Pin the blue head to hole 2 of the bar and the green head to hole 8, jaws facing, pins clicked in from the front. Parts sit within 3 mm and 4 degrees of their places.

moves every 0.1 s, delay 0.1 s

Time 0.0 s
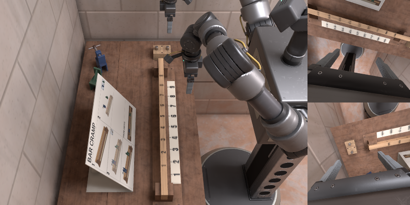C553 R519741548500600500503500400110e575649566 L535729448500600500497500600110e549641387

hold
B500500503
B499500510
B498500520
L500500498 B497500531
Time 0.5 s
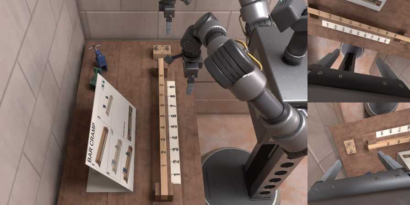C553 R517741546500600500505500400110e574649566 L535729447500600500495500600110e550641387

R499499498 B496500540
B495500548
R500499498 B494500556
B494500563
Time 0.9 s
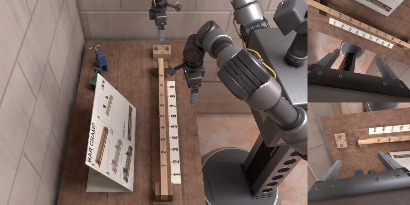C553 R505741530500600500518500402110e561649558 L536729434500600500482500598110e558641378

B494500568
R500500499 B493499574
B492499577
B492499579
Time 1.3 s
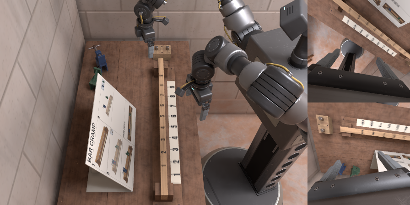C553 R491741502500600500538500408110e540649542 L541729414500600500461500592110e574641364

R501499499 B492499579
B492499579
L501500500 B492499579
B493499576
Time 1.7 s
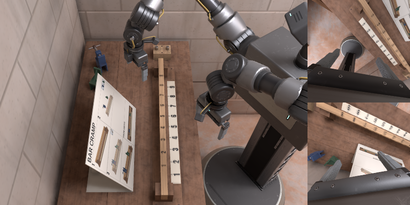C553 R483741467500600500559500420110e521649517 L553729394500600500440500580110e596641353

B493499572
B494499565
L500499501 B494500560
B495500551
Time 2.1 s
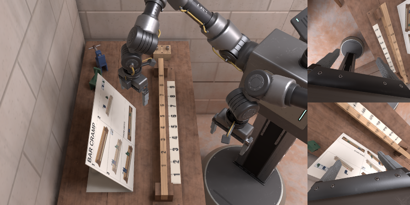C553 R483741435500600500575500434110e508649491 L566729379500600500425500566110e618641348

R500500502 B496500544
B497500535
B497500525
R499500501 L499500501 B498500516
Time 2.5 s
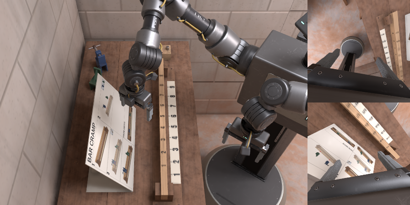C553 R486741417500600500583500444110e504649475 L576729371500600500417500556110e632641347

R499500502
hold
hold
hold
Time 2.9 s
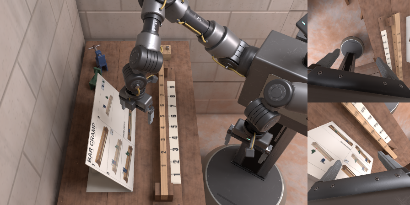C553 R486741415500600500584500445110e503649472 L577729371500600500416500555110e635641348

R501499500
hold
hold
hold
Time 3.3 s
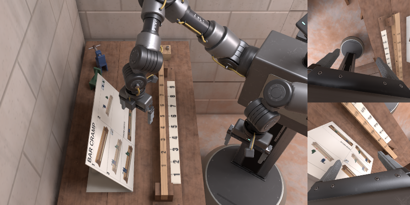C553 R486740415500600500584500445110e503649472 L577729371500600500416500555110e635641348

hold
L500500500
hold
R500500501500500500460
R499500507
R497501516500499500500
